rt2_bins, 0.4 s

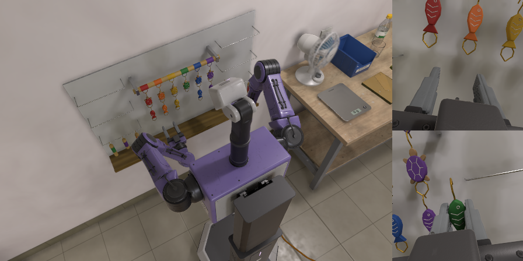R 572 -258 319, 97 -2 26, -2 -100 0, 23. L 576 96 199, 97 -2 26, -2 -100 0, 52. Base. Camera -372 308 1445, 55 -21 -81, -47 -88 -9

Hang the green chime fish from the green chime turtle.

0 129 186 126 128 128 128 205 130 197 98 128 128 128 113 128 128 128
